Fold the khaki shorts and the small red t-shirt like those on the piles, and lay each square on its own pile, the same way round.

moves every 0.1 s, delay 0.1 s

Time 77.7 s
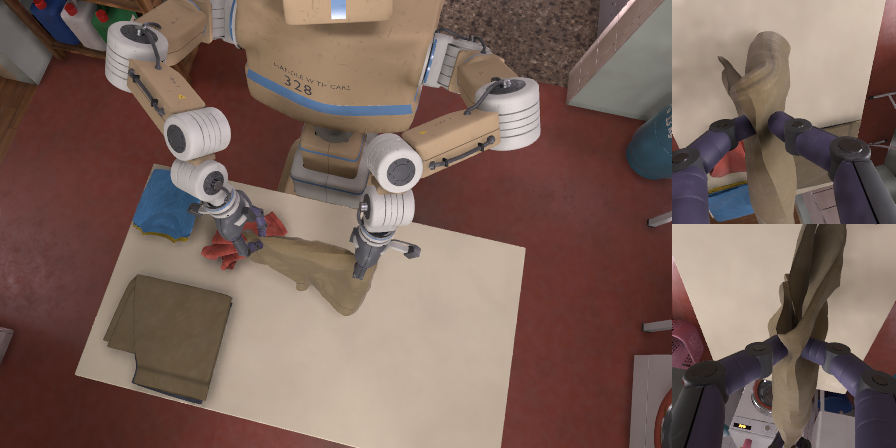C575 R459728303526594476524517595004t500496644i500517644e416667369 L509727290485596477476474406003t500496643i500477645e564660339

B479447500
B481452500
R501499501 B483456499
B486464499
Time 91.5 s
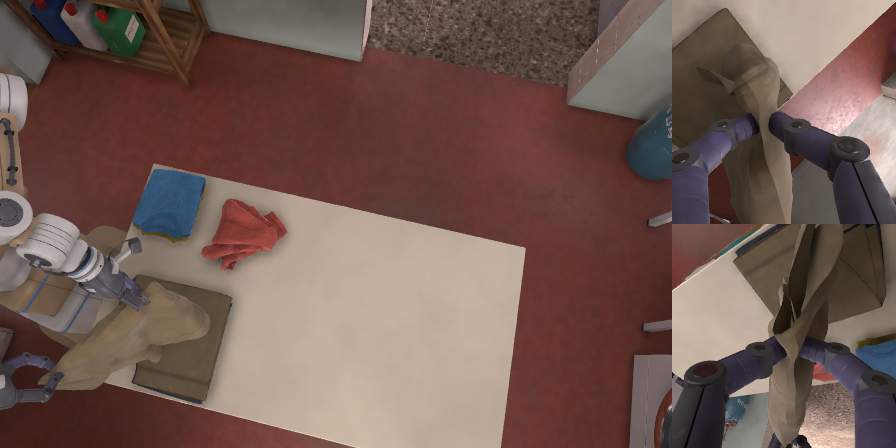C575 R367731237535594507437517576003t500497644i500517644e296664203 L407730269531590468558455432001t500496643i500478645e363664343

R488501496500513500500e494494501 L502500477497512493500
R488501496500513500500e496495501 L501501478497512493500
R489501496500513500500e498497502 L501501478496511494500
R491501497500513500500e498495504 L501501477496511495500
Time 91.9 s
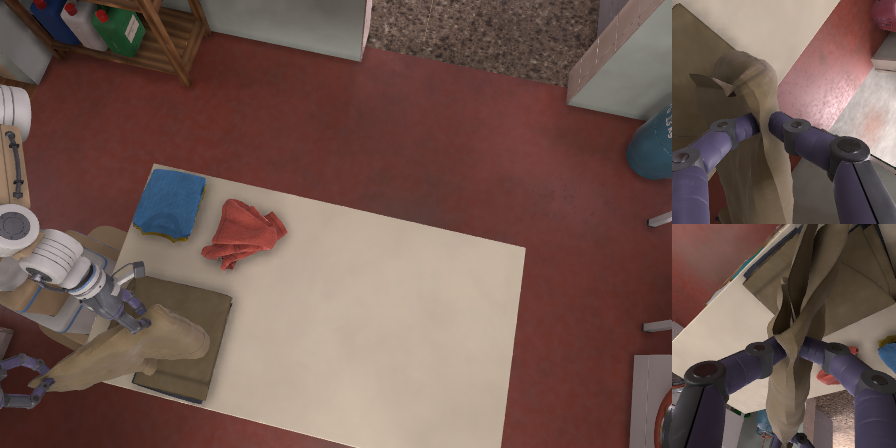C575 R362732235536593500454518587003t500496644i500516644e294662203 L408731259532585458541448425001t500496643i500478645e364667339

R491501497500513501500e498493506 L500501477495511495500
R491501498500513501500e499495506 L500501477495511495500
R491501498500513500500t500525483e501498505 L499501477495511495500
R492502498500513500500e502499505 L499501476495511495500
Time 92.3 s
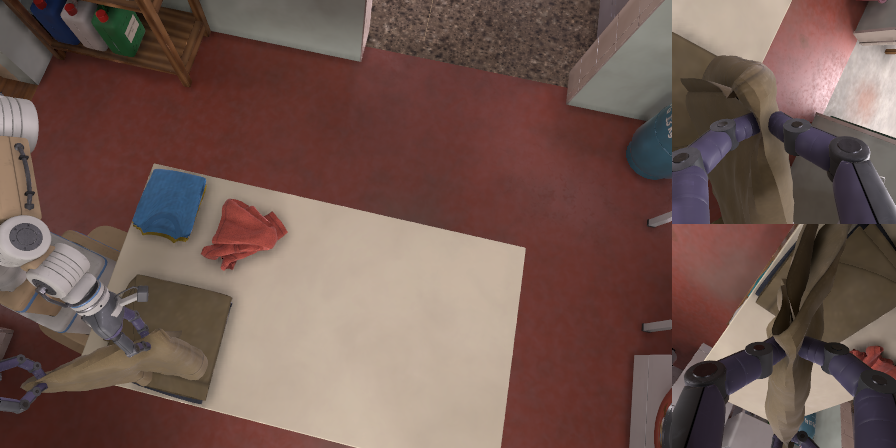C575 R359734234535594493471517594003t500496644i500516644e293660205 L408732248530580448524441423001t500496643i500478645e365671336

R493501498500512500500e501496507 L498500477494511496500
R493501498500513500500e501494510 L497501477494511496500
R494501499500513500500e502496510 L497501477494511496500
R495502499500513501500e504498509 L497501476494511497500
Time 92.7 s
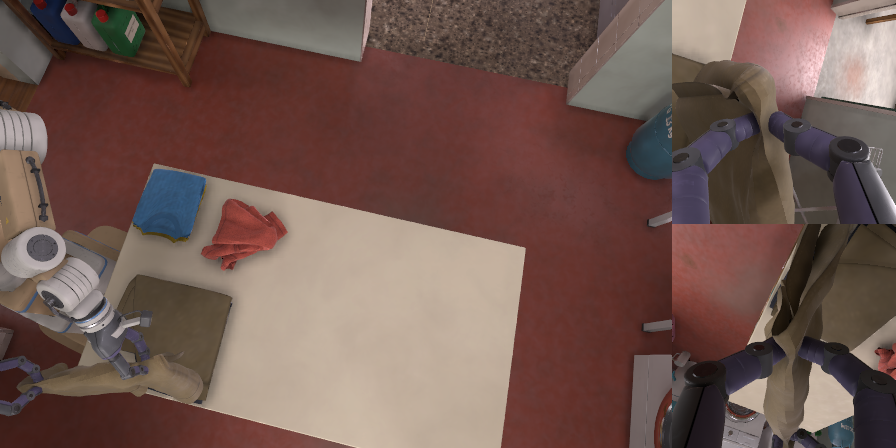C575 R356735232533593487490517598003t500496644i500516644e293657208 L407733237525574438508434425001t500496643i500478645e366676332

R496501499500513500500e504497510 L496501477494511497500
R496500499500514500500e502495512 L496501477493511497500
R495501499500513500500e503497511 L495502477493511498500
R496501499500512500500 L496501478494510498500
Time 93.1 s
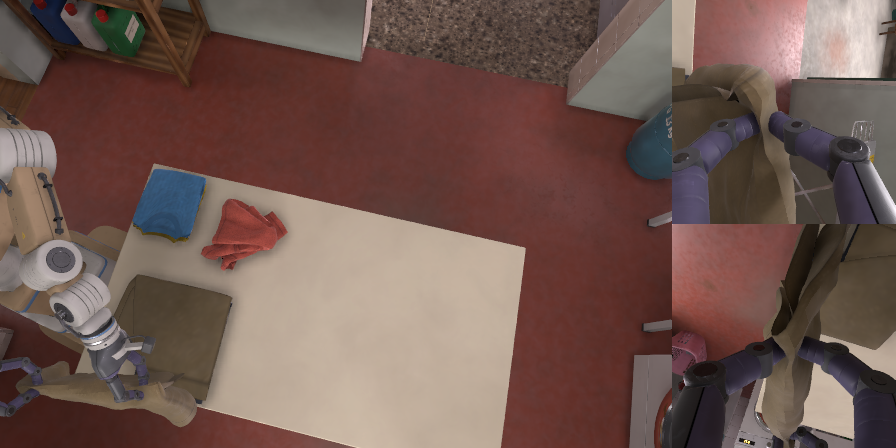C575 R355736231529594481510517598003t500496644i500516644e293655213 L406734225516567428493428431001t500496643i500478645e366684326

R497501499500510500500i500464479 L496500481495508498500
R498500499500508500500 L496500486496506498500
R498499500500505500500 L497499494497503499500
hold
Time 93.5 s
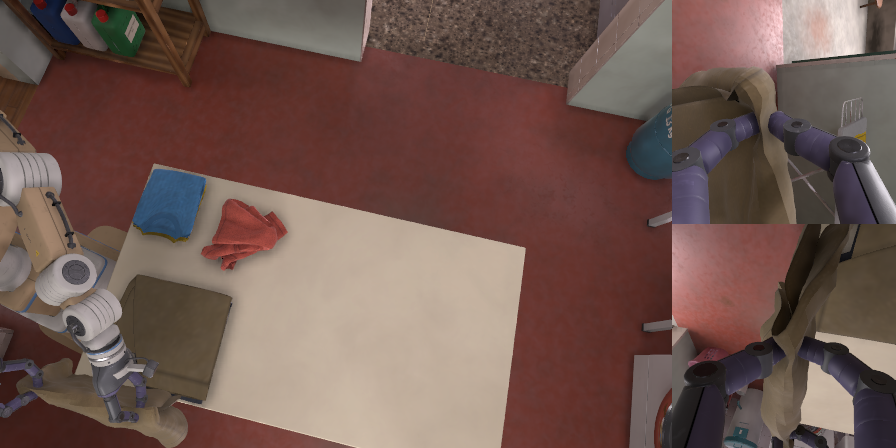C575 R354737230527594477524517596003t500496644i500516644e295656214 L404735217509563423485424437001t500496643i500478645e364690321

hold
hold
hold
hold
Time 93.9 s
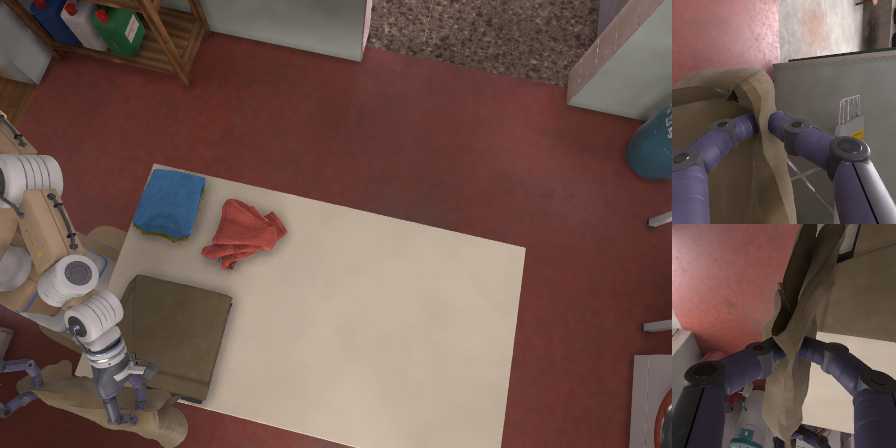C575 R354737230526594477524517595003t500496644i500516644e295656214 L404735217509562422485424437001t500496643i500478645e364690321

hold
hold
hold
hold
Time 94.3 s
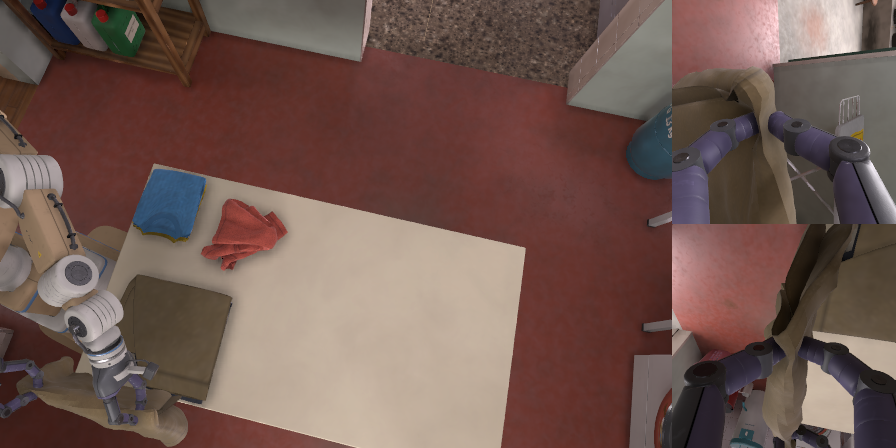C575 R354737230526594477524517595003t500496644i500516644e295656214 L404735217509562422485424437001t500496643i500478645e364690321

hold
hold
hold
hold
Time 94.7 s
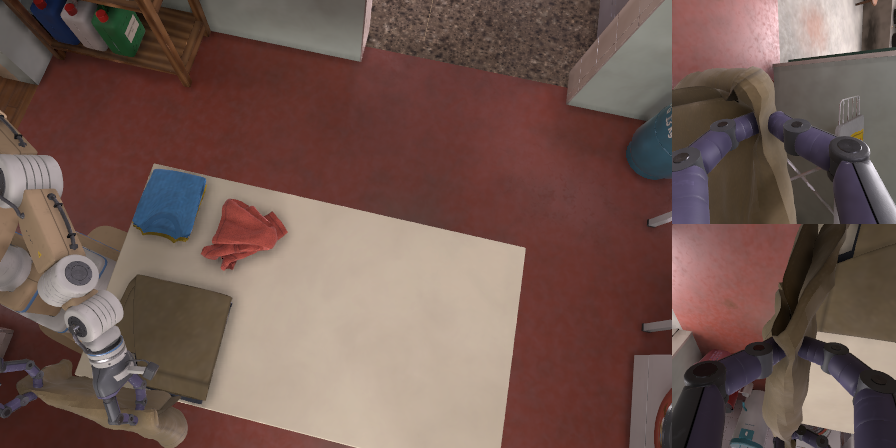C575 R354737230526594477524517595003t500496644i500516644e295656214 L404735217509562422485424437001t500496643i500478645e364690321

hold
hold
hold
hold
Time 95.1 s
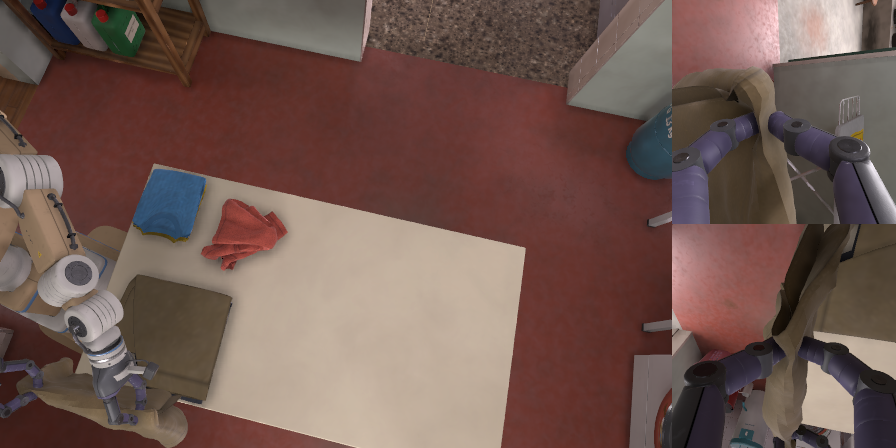C575 R354737230526594477524517595003t500496644i500516644e295656214 L404735217509562422485424437001t500496643i500478645e364690321

hold
hold
hold
hold
